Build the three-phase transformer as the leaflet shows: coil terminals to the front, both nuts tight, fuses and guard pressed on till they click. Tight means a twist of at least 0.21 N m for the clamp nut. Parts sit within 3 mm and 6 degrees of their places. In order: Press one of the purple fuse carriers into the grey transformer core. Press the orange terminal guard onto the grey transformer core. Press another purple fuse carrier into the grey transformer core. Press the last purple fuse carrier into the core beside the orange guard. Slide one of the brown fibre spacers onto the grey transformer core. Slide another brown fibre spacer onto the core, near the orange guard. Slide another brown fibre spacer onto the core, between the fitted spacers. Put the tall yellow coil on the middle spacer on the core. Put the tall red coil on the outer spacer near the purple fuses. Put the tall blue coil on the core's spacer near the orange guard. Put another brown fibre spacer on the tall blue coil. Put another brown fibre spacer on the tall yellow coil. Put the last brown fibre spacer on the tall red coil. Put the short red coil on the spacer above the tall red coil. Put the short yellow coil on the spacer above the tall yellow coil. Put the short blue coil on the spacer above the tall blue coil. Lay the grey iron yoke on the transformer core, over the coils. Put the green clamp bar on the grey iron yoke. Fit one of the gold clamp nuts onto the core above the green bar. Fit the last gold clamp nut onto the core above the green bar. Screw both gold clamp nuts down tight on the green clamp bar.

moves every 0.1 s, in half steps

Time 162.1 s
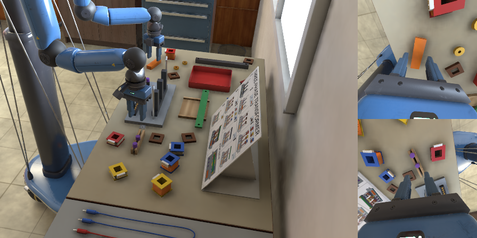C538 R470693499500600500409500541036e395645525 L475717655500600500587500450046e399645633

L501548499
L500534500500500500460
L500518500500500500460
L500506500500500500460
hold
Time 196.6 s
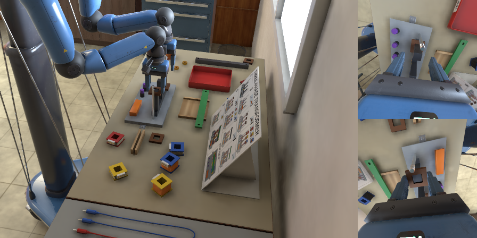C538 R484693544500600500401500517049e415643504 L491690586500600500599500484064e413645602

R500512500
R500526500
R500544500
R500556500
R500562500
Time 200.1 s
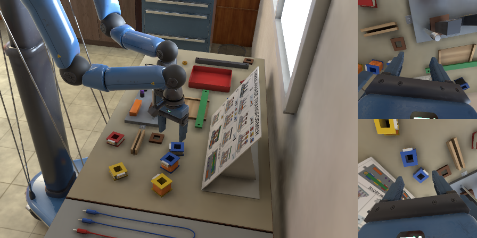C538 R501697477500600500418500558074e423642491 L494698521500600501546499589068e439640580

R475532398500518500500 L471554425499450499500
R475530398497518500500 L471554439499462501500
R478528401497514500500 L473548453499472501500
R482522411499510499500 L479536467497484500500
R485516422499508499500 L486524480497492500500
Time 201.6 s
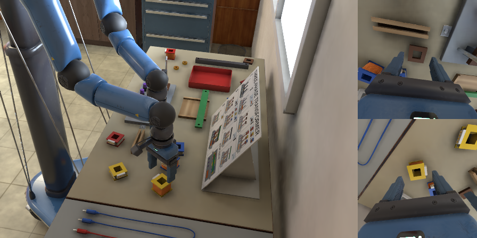C538 R495706443500600499428500570074e424641481 L487718506500600500520500598068e442636568

L499538499
L500528500499500499460
L500516500499500499460
L500506500500500500460
L500500500
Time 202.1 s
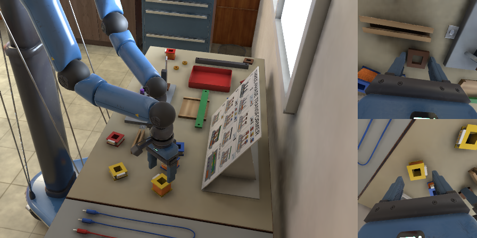C538 R494706443500600499428500570074e424641481 L487724506500600500520499598052e443634566

L500498500500500500460
L500498500500500500490
L500500500500500500490
L500500500500500500490
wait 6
R499498501 L500486500
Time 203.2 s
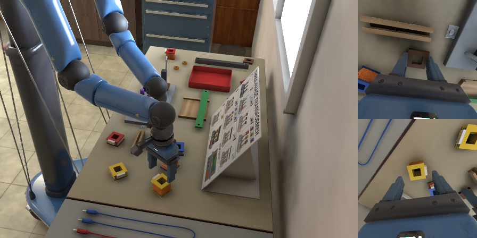C538 R495706443500600499428500570074e424641481 L487723506500600500520499598049e443634566

L500472500497498500500
L499460501
L499448507500500500500
L501436516
L504432530
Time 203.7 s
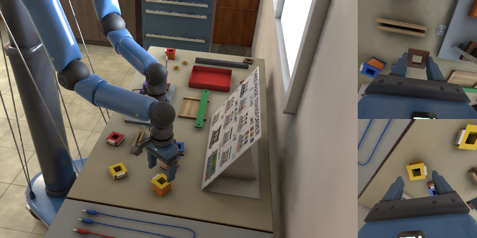C538 R494706443500600500428500570074e424641481 L487709508501600499520501598049e440637571

L511426542
L515422555501498501500
L517426565
L518434572
L518444581
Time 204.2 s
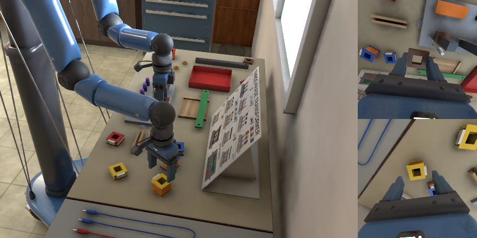C538 R494706443500600500428500570074e424641481 L491689525500600499519501598049e436641582

L516456588503498500500
L511472596
L504486600501498501500
L495502600500498500500
L485512596
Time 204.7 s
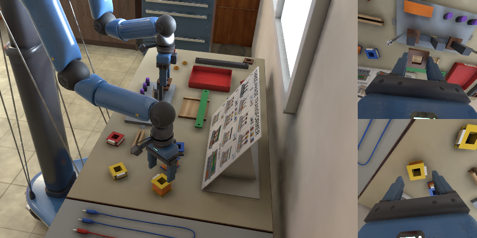C538 R494706443500600500428500570074e424641481 L492685551500600499517501599049e429644594

L480518582
L478518564
L480516545
L486512528
L493506513
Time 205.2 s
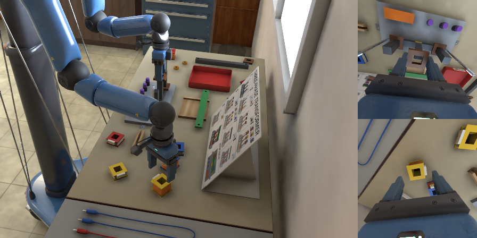C538 R494706443500600500428500570074e424641481 L487689565500600499517501599049e418645601

L497502503
hold
L500500500
L499500501500498500500
L500504503501498501500
L501510501
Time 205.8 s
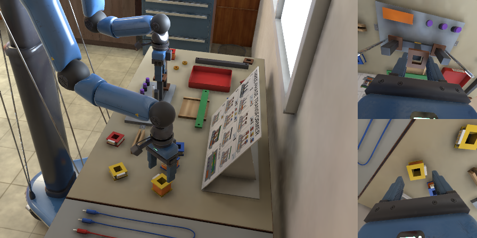C538 R494706443500600499428500570074e424641481 L487690565500600500516500599049e417645601

L501518501
L500522500
L500514500
hold
hold
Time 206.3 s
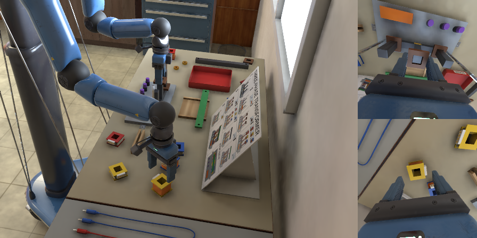C538 R494706443500600500428500570074e424641481 L487693565500600500516500599049e417645602

L499512501
R500502500 L499526501
R500512500501500501500 L500542500
R500526500 L501558501
R497542500 L500564500
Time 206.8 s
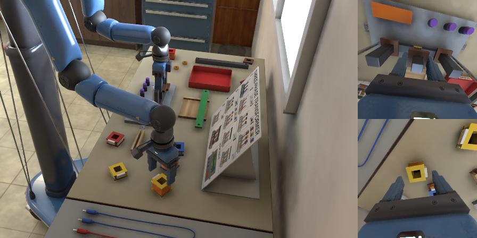C538 R494710443499600500428499570074e425640481 L487704565499600500516500599049e416645602

R497552500 L499560501
R500546500 L499548501
R500532500501500499460 L501532501500500500515
R500518500501500499460 L501516501
R500506500499500499460
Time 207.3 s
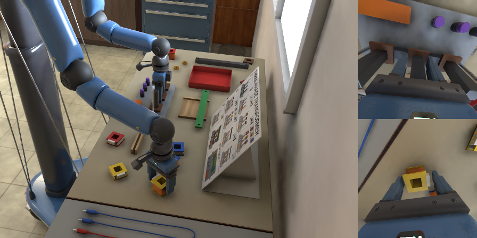C538 R494720443500600501428499570073e427640480 L487714565499600500516500599051e417645602

hold
R499500501500500500460
R500500500500500500460
R500500500500500500490
R500500500500500500490
R500500500501500501490
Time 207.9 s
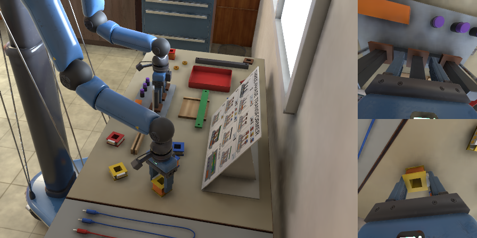C538 R494720443500600500428500570055e426640480 L487714565499600500516500599064e417645602

hold
hold
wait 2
R499486501499500499500 L499484499
R500470503 L500466497
R501454504 L499446499
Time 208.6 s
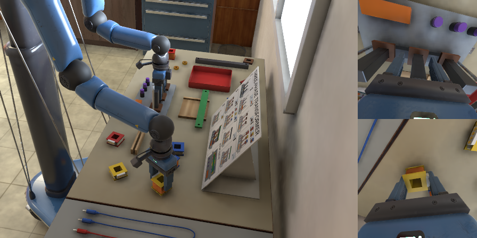C538 R494717443500600500428500570055e425640481 L487710565500600500516500599064e417645602

R501444510 L499432501
R501448530500498500500 L499430501
R503456554500496500500 L499434501500500500500
R505462576500492500500 L497446503
R507468595500488500500 L497460508
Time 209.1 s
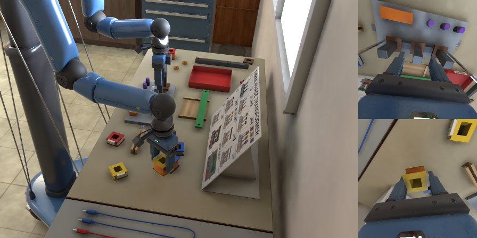C538 R495704454501600500426501567055e421642486 L487693565500600500516500599064e417645602

R508472605501486501500 L489476528500504500500
R508476608501486501500 L477486551500510500500
R508478608500484500500 L471492576500518500500
R508476608500484500500 L473492592500526500500
R508474608503482500500 L481494600500532500500
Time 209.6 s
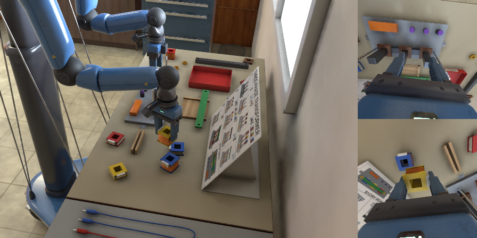C538 R497698483500600499417501556055e417643493 L481688581500600499529501596064e406644605

R509472606503482500500 L488498602501536499500
R509472603500482500500 L498502598503538500500
R509470603500480500500 L507502592503538500500
R508468605503480500500 L512504589501538501500
R504466606503482500500 L517504585501538501500
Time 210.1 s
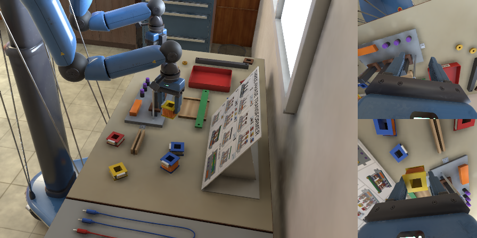C538 R498690512500600500408500540055e420643499 L481688607500600499560501580064e403644600

R498468606500482500500 L518504581501538499500
R490470606500482500500 L518506581501538499500
R480476605501484501500 L521506581501538499500
R474482605503484500500 L522506579503538500511
R470492603501486499500 L522508579503536500500
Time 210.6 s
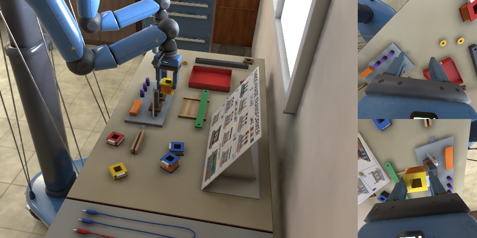C538 R494683541500600500403500525055e424641507 L486690629500600499585501553064e413645599

R467500600500488500500 L522508579501536499500
R471506590501490501500 L524510581501538499500
R477510576501492501500 L524514584501538499500
R484508555 L519518588501538501500
R490506535 L516522591503538500500
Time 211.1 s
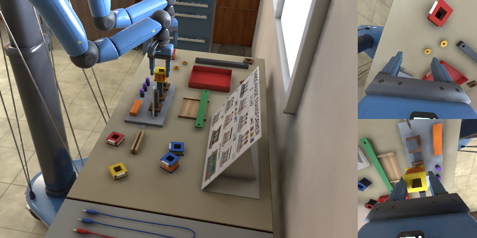C538 R487685563500600499401500517055e425639515 L492694652500600499598501520075e426645607

R494502517501500499500 L514530593501536499500
L511538593501534499500
L511540585501528499500
L510536572501520499500
L508526554503512500500
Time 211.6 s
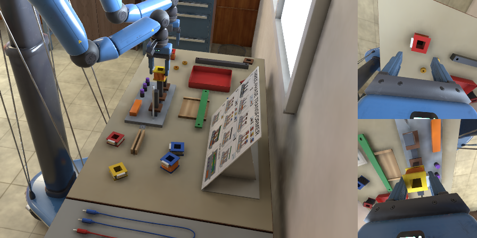C538 R486685566500600500401500517055e425639516 L495704675500600499600500492075e437641620

L505518534
L504508516
hold
L499498499500500500500
R500498500 L499500499
